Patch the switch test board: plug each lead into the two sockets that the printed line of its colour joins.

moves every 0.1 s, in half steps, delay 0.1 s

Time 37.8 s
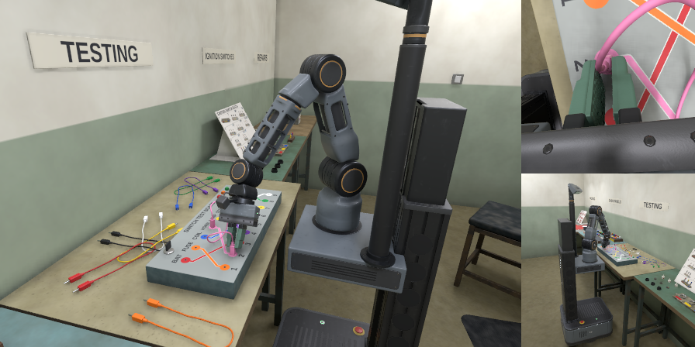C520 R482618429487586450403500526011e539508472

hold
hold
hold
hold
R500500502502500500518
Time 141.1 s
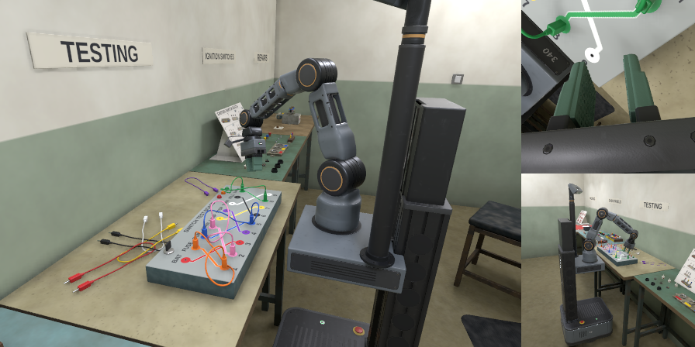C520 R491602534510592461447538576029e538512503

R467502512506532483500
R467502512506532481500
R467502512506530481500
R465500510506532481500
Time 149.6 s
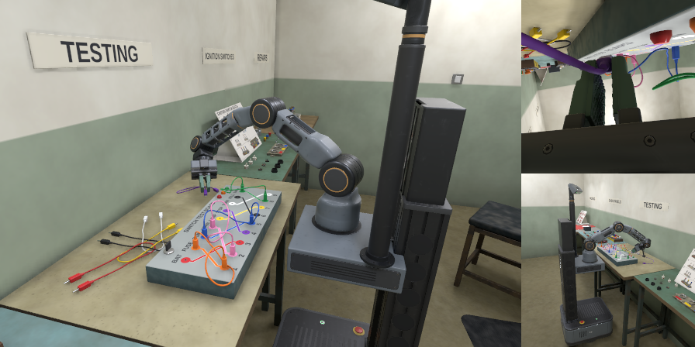C520 R450610513517566426597503524011e508534510

R519466474534494512500
R519482476534494512500
R519490476534494512500
R519494476532494513500
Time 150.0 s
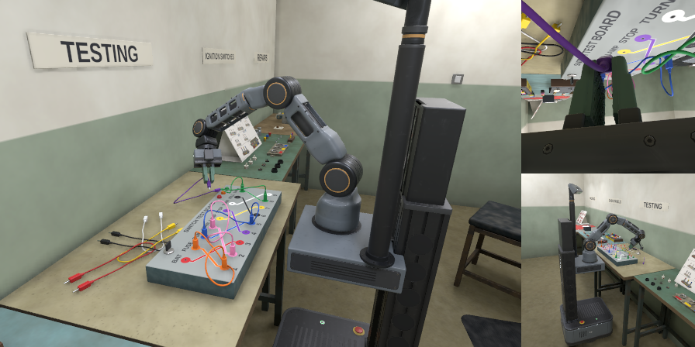C520 R455603507512584447595505530011e518521500

R519498474534494512500
R519498474534496512500
R519498476534494512500
R520498478534494512500
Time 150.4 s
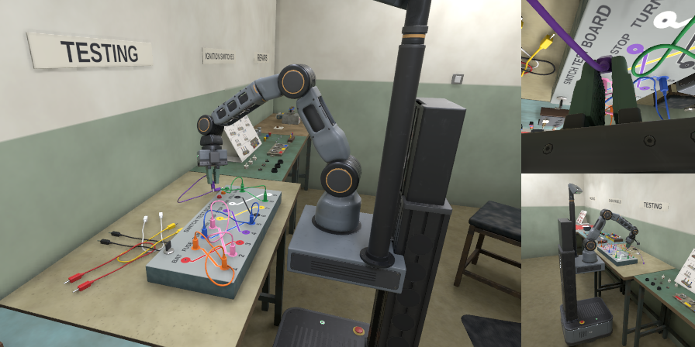C520 R459603502506594467594506535011e526514493

R520498478534494514500
R519498476534494514500
R519500476534494512500
R518502478532496513500
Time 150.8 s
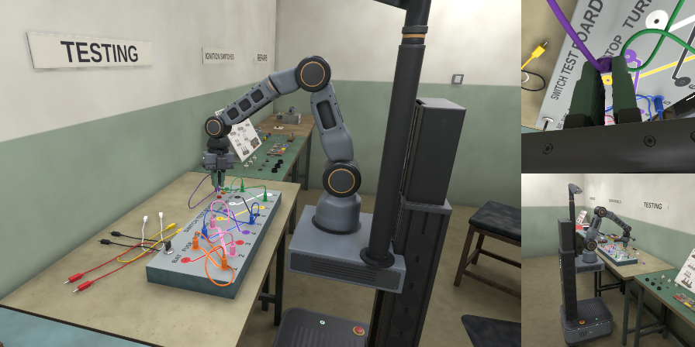C520 R464603496495600496591506541011e539508484

R518502480532496513500
R518506480534494512500
R518510478534494512500
R518516478534496512500
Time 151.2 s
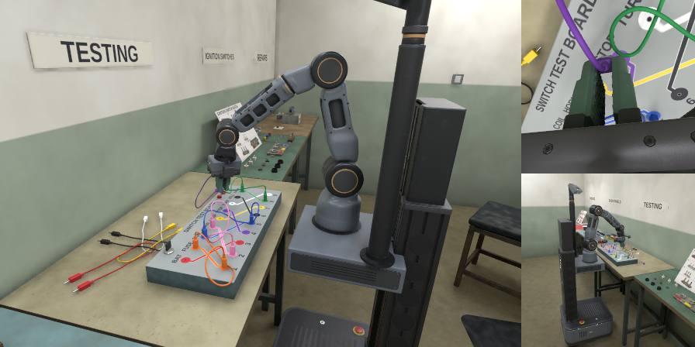C520 R468604491485597521588504547011e546506480

R518522480534496512500
R514530484527496511500
R509536489517496508500
R504532496508498503500
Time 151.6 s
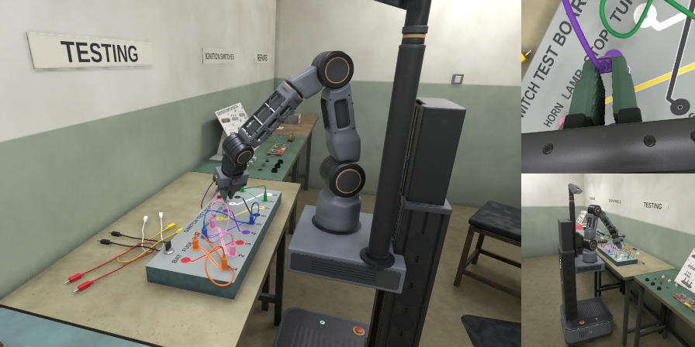C520 R472609487476588540586500550011e544507477

R502516498504500502500
R500502500
R500498500500500500500
hold
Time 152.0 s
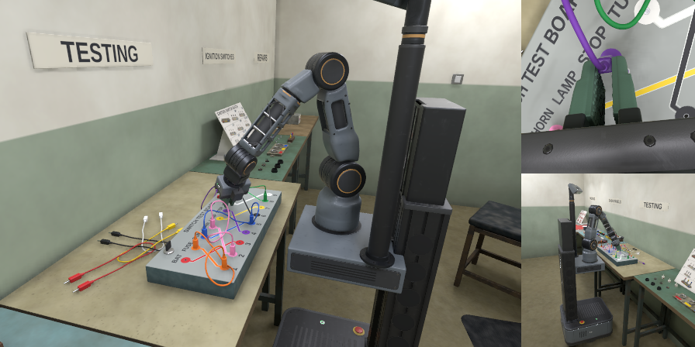C520 R472613487475587543586500551011e542507476

hold
hold
R500500502
hold
R500498502
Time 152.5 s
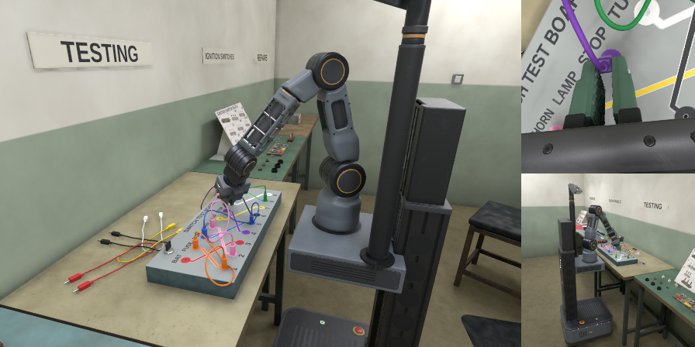C520 R472612487475587543586500551011e542507476

hold
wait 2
R502502500
R504506498502500502500
R506508495
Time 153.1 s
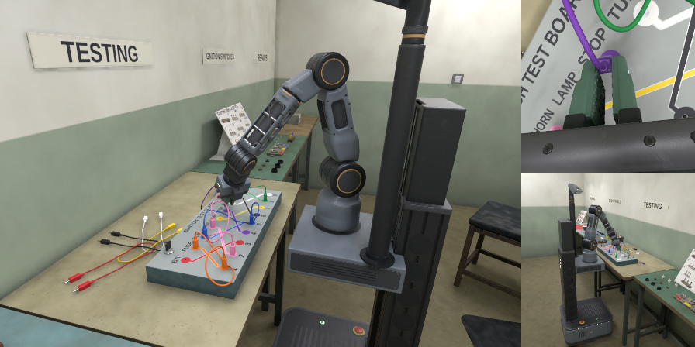C520 R472613487475587543586500551011e542507476

R504510498
R500512500
R500512500
R500510500
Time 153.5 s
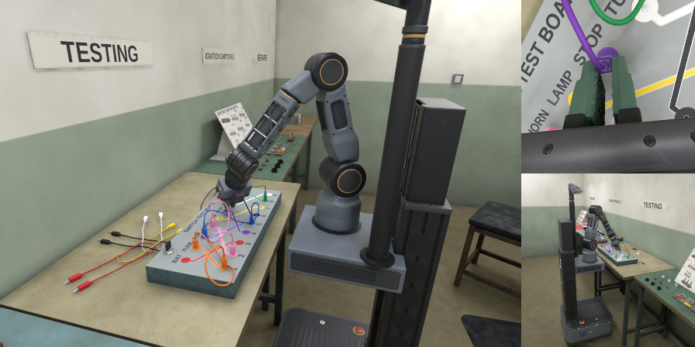C520 R473615487474586544586500551011e540508476

R500512500
R500512500
R500512500
R500514500
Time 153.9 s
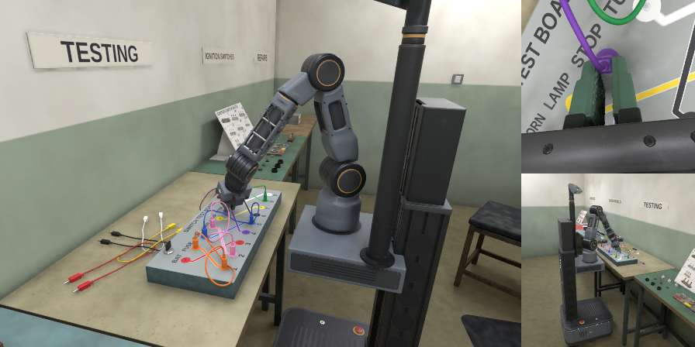C520 R473617487474586544586500551011e539508475

R500516500
R500516500
R500518500
R500522500
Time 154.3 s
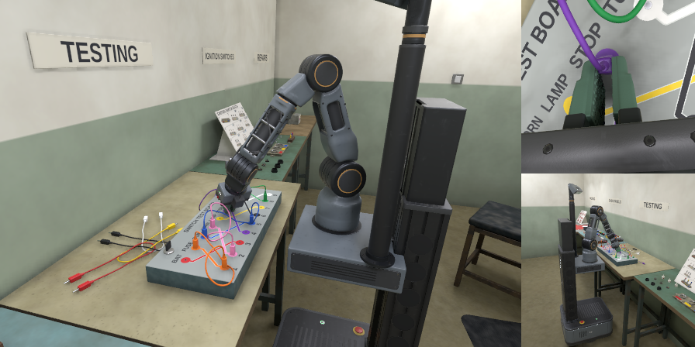C520 R473618487473585545586500551011e537509475

R498500500500500500500
R500500500498500498500
hold
hold
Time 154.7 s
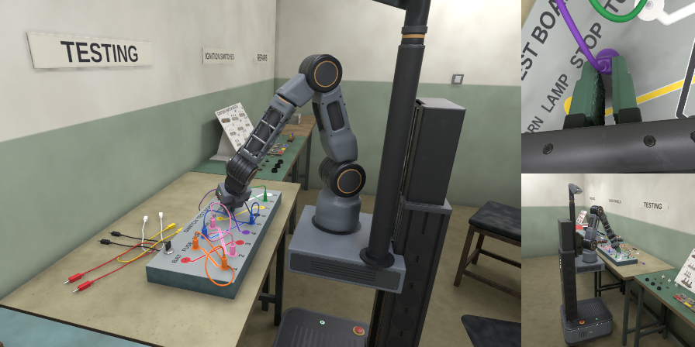C520 R472618487473586544586500551011e538509475

hold
hold
R500502500500500498518
R502502500
hold
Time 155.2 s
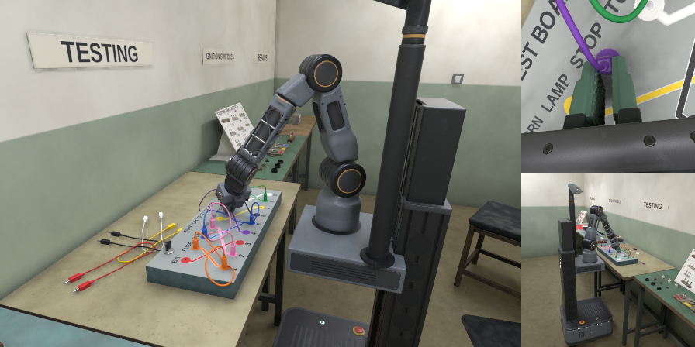C520 R473618487474586544586500551015e537509475

R500500500498502500500
hold
R500500500500500500500
R500498500
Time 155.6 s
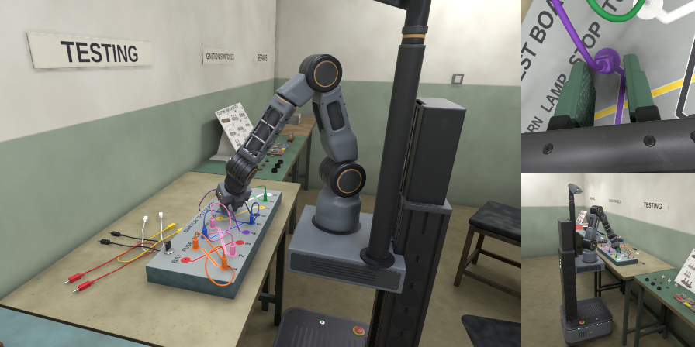C520 R473618487474586544586500550029e537509475

R504478498
R505448491
R509420487
R510404485
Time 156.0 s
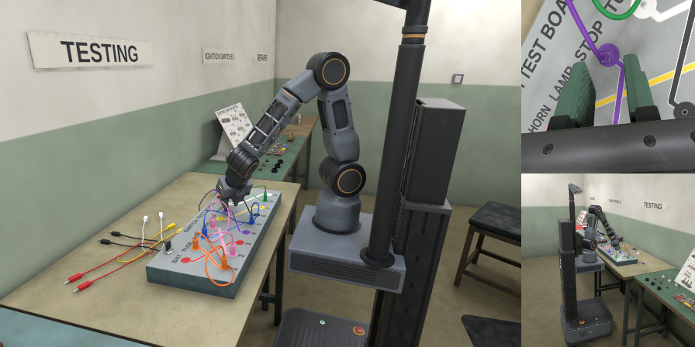C520 R473611485474586544586500550029e543507476

R512398485
R511398487500498498500
R506420499501488494500
R502450520503476490500
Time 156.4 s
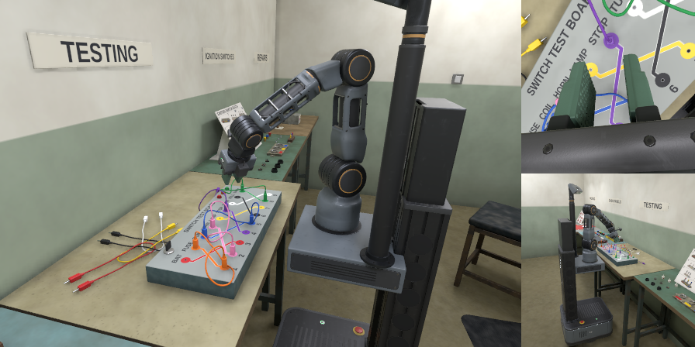C520 R476587482474586543584499554029e562505480

R498478534505470487500
R496498539505468487500
R494508539504466485500
R494512539504466485500
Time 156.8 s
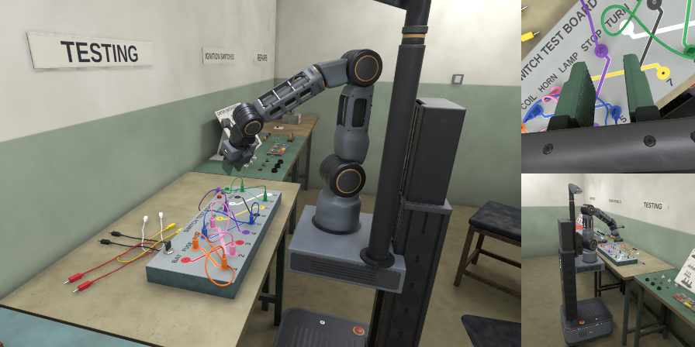C520 R475585490472588539568489573029e565505480

R494514541505468487500
R494514541503468488500
R494512541502466486500
R492512541504466485500
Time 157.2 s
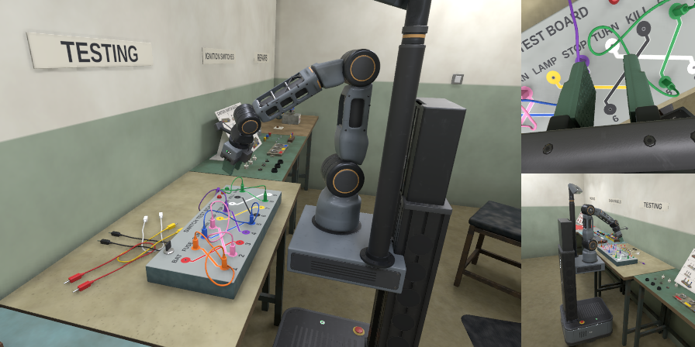C520 R474588499472590533546482587029e564505480

R492514541504466485500
R492514541505466487500
R492514541505466487500
R492514541504466485500
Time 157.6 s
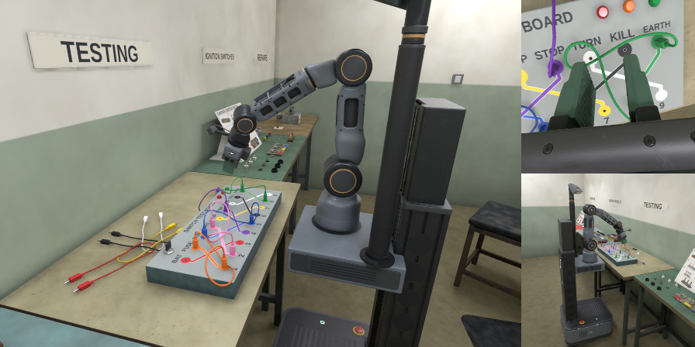C520 R472591508473592529520476595029e559505480

R490514541502466486500
R490514541502466486500
R490512541505466487500
R490512541505466487500
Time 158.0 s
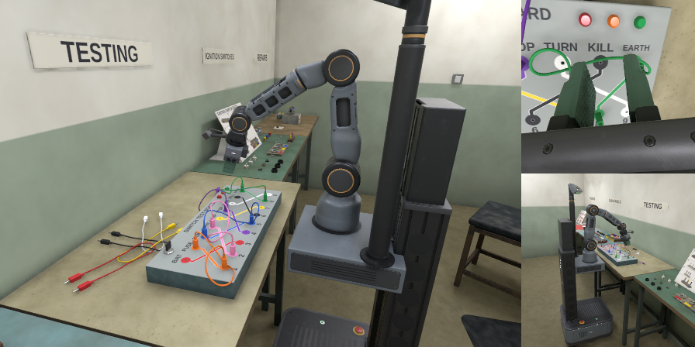C520 R470594516476594525496474596029e554505482

R490512541504466485500
R490514541504466485500
R488514542505466487500
R488514542503466488500
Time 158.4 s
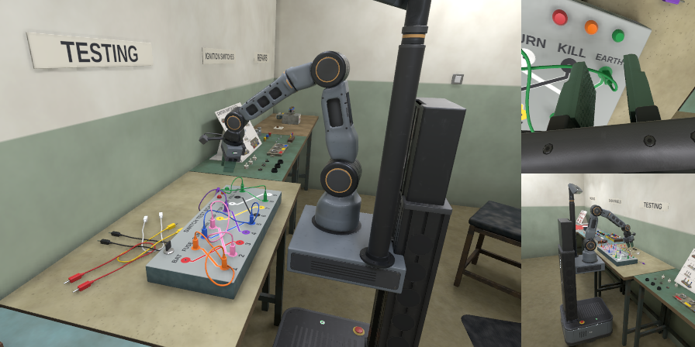C520 R467597527480596521466473590029e545507487

R488512540502466486500
R488512540504466485500
R486512540505466487500
R486514542505466487500
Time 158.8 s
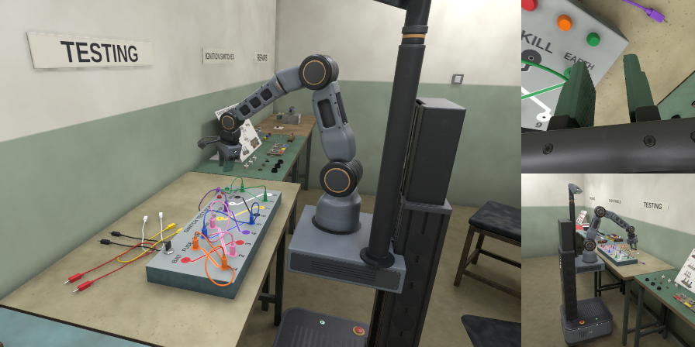C520 R465600534484597519444475579029e540508491

R486514542504466485500
R486514540504466485500
R486514540503468488500
R486514540503468488500
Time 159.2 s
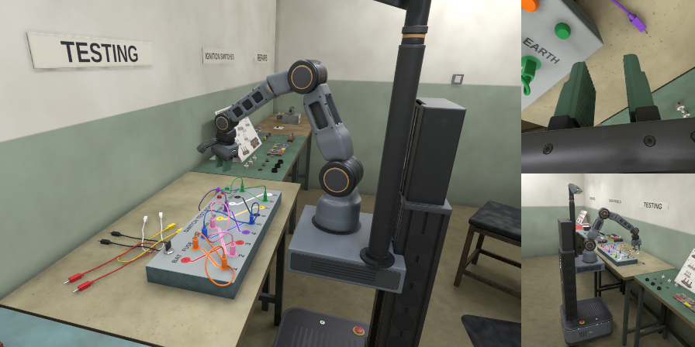C520 R461603544490598518421481559029e531513498

R486520540504466485500
R486530538504466485500
R484540538503468488500
R484548538503466488500
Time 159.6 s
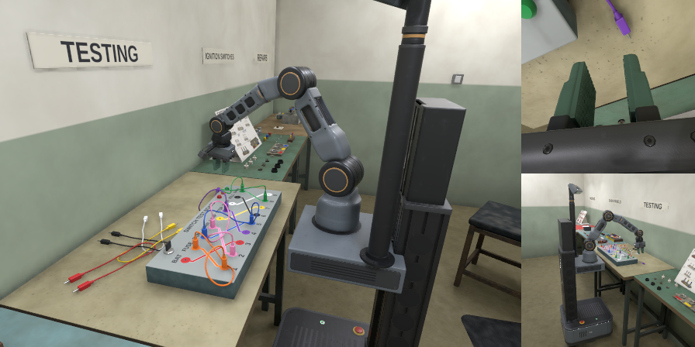C520 R458610553496598518408489537029e523519504

R484558538505466487500
R484564536505468487500
R487562530503474490500
R492554521503482492500
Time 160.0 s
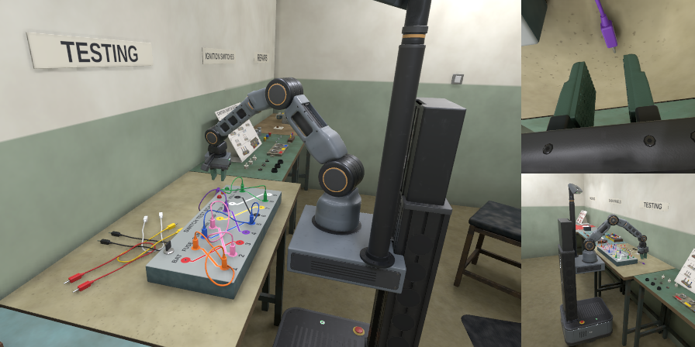C520 R455621560500598520401497516029e517526509

R497534510502490496500
R498512504500496500500
hold
hold
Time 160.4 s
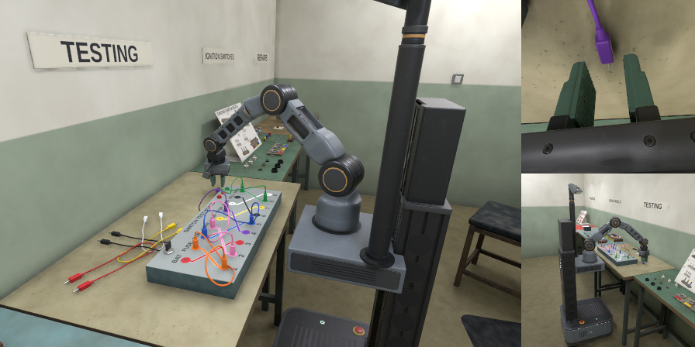C520 R455628562501598520400499509029e513531513

R500510498500502500500
R500522496500504498500
R500526498
R500524500500502500500
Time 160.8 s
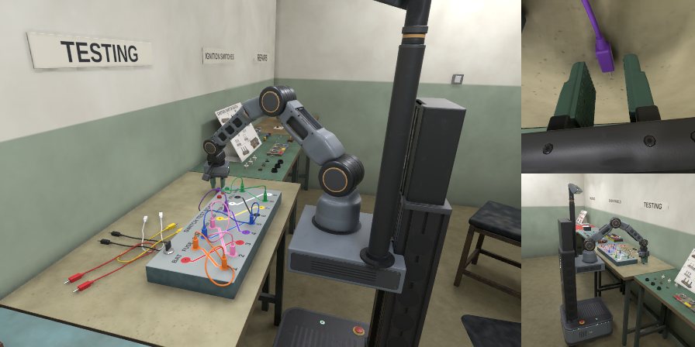C520 R455631561502598520401500510029e511533513

R500516500
hold
hold
R500500500500500500471
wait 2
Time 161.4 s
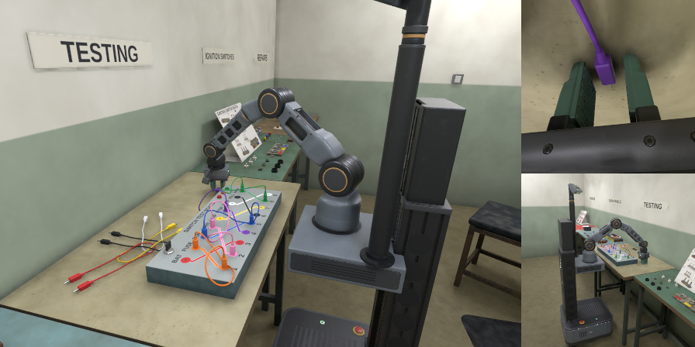C520 R455633561502598520401500511029e511533514

hold
hold
hold
R498486498
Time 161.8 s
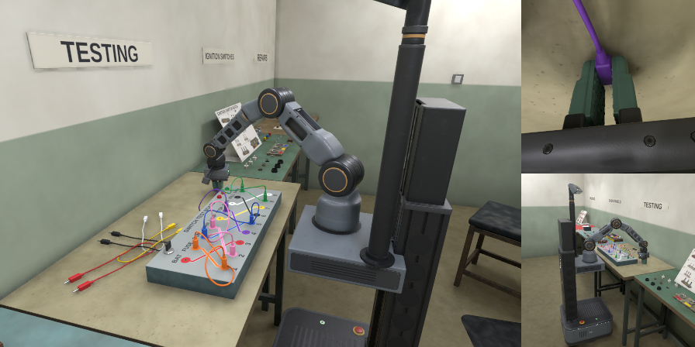C520 R455633561502598520401500511011e511533514

R496458498
R487434495
R475424489
R458442480
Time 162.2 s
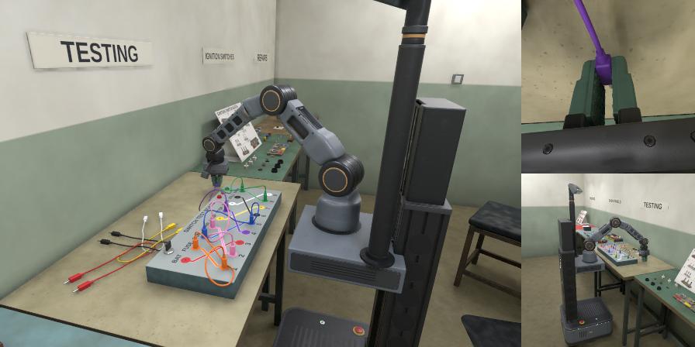C520 R453625561502598521401500511011e513530512

R441476476
R439522476
R452560481
R469572489
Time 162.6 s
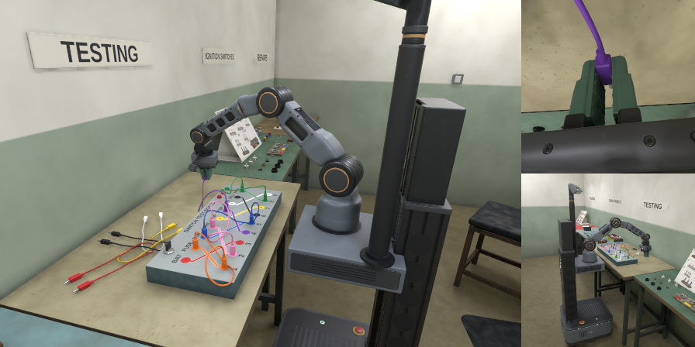C520 R441622556503598520401500511011e506536510

R481562494
R489536495500500502510
R498514496500500500509
R500502500
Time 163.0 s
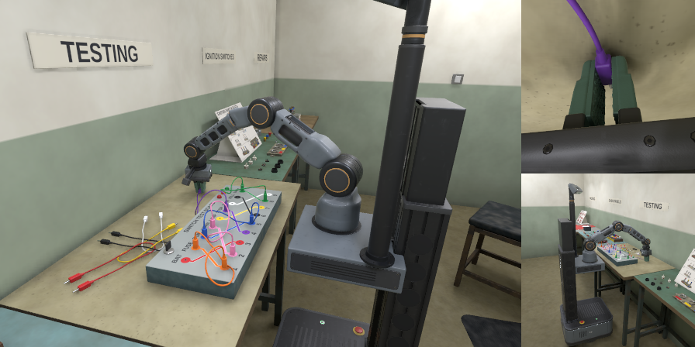C520 R437632554502598520401500511011e502541510

hold
hold
hold
R500498500504500500500
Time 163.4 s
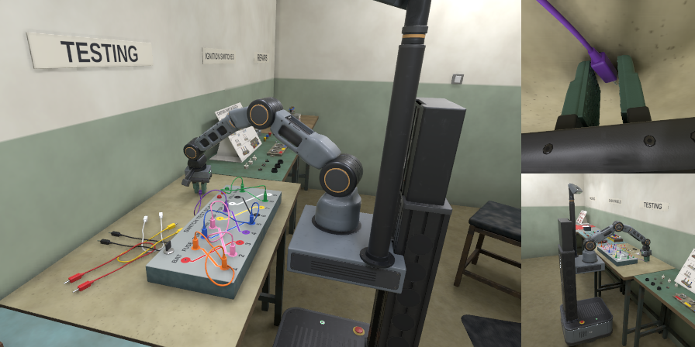C520 R437633554503598520401500511020e502542510

R500496500514500500500
R500494498526500497500
R500492498532500497500
R500492498536500496500
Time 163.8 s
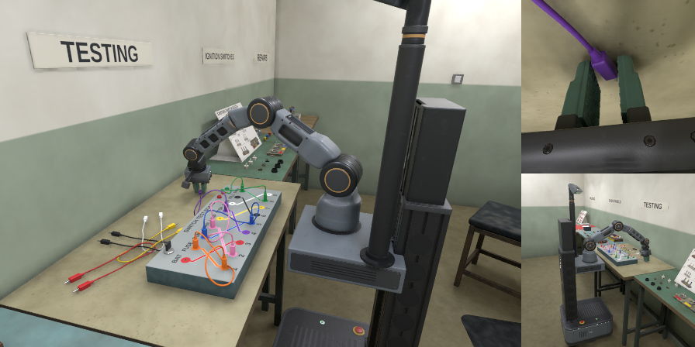C520 R437632554504594533401500511020e501540507

R500494498536500496500
R500496496536500496500
R500496496536500496500
R498494496536500496500
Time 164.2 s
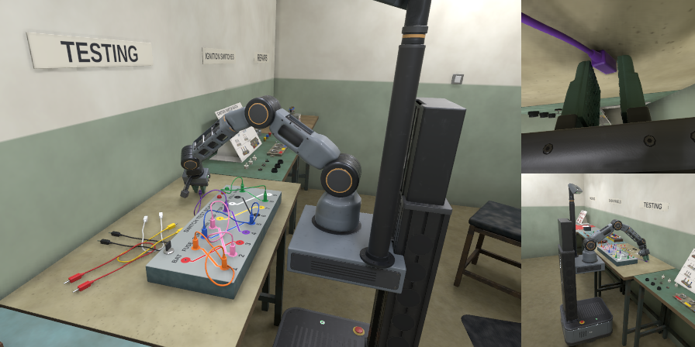C520 R437631554506584555401500511020e500540503

R500496496536500496500
R500496496536500496500
R499498494536500496500
R500502496532502497500
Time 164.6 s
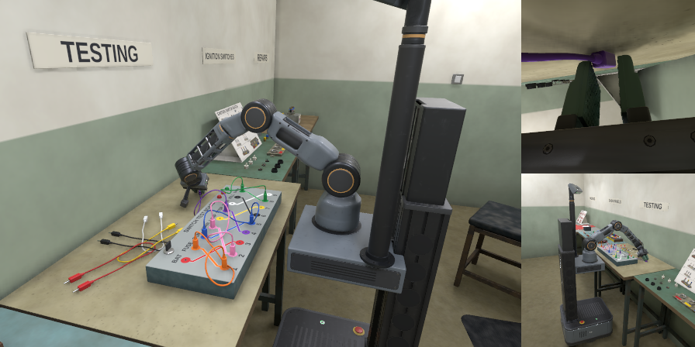C520 R437630553508566575401500510020e497542498

R500504496524502497500
R500502498516500498500
hold
hold
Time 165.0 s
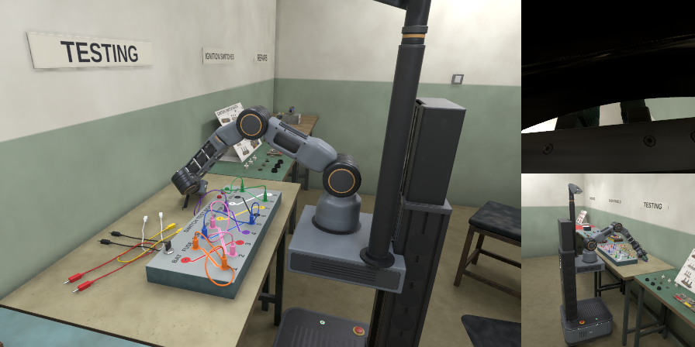C520 R437630552509550586401500511020e493547495

hold
R500500500500500500480
hold
hold
hold
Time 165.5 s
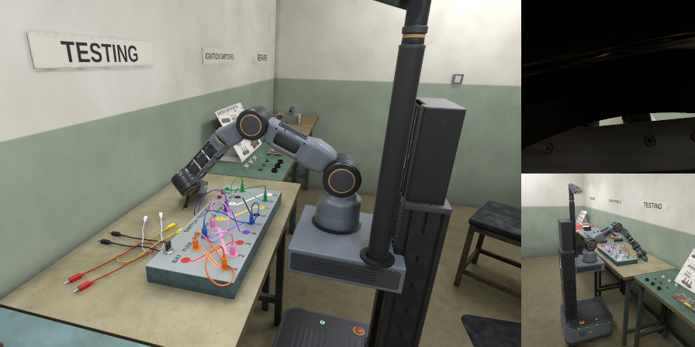C520 R437630552509550586401500511012e493547495

hold
hold
R502484498
R505454493496498498500
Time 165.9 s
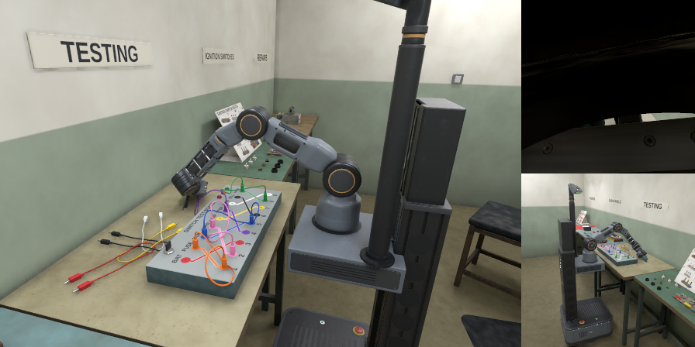C520 R437629552509550586401500511011e494546495

R510428483492496497500
R519414468485494494500
R525414455479490492500
R530418446473488491500
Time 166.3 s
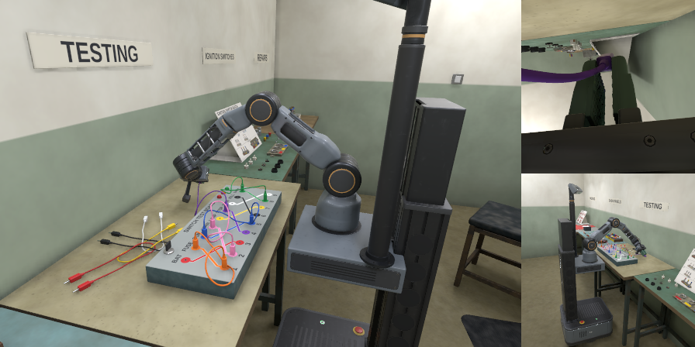C520 R440614547507557582400504506011e500535493

R534434440471488489500
R533454436468488487500
R535468434468486487500
R537474434468484487500
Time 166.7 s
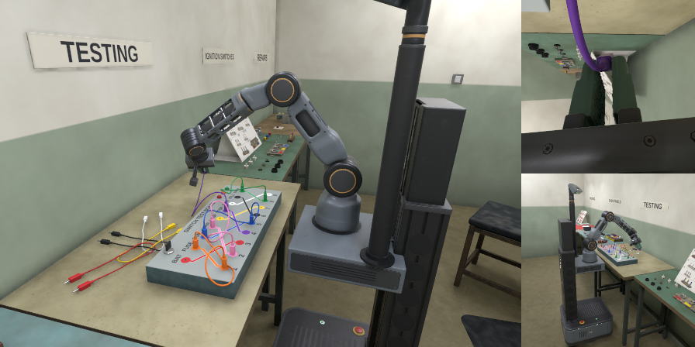C520 R447601533505573568401511495011e515520488

R537476434466486488500
R535478434466486488500
R535478432466486488500
R537480430466486488500
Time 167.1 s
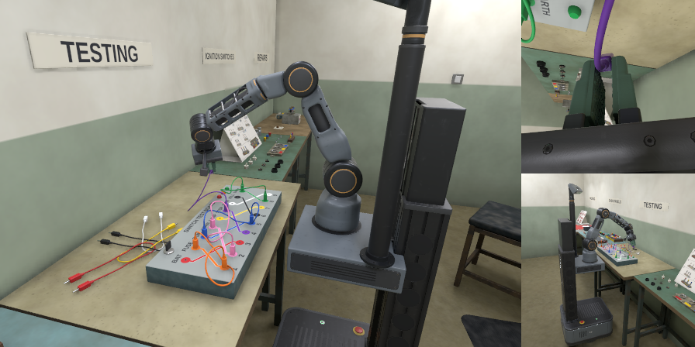C520 R456594517505588547404517478011e529512484

R537482432468486487500
R537486430468484487500
R537490430466484488500
R535494430466486488500
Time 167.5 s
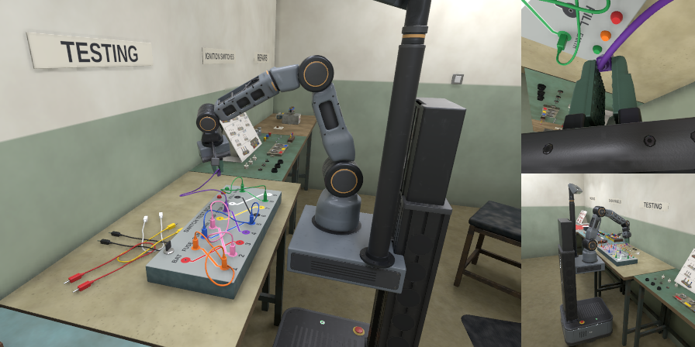C520 R463591504509595529408519465011e536509482

R537498430466486488500
R536500428466486488500
R536500428466486488500
R536500428466486488500
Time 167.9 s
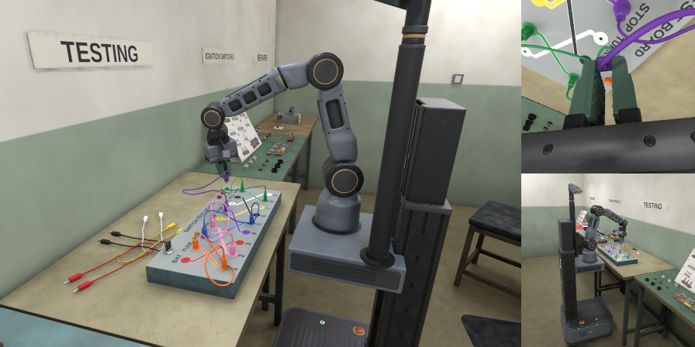C520 R472590486516599503415516449011e542507481

R538500427466484488500
R536504428468484487500
R536518428468486487500
R536538428466486488500
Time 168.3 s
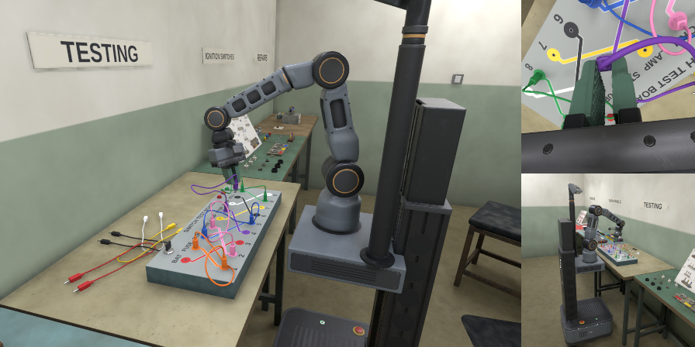C520 R480592471525595483423509437011e544507480

R535558432468486487500
R529576438473488489500
R523578453479492492500
R515566472487494495500
